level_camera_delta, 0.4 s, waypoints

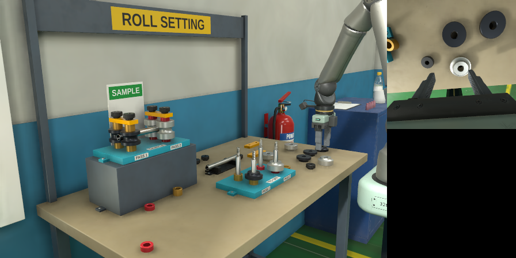R 483 340 1277, 0 100 0, 67 0 74, 69. Base. Camera 1272, -1 20 98, 100 3 0

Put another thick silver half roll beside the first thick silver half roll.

R520529515500500500500 B500500500
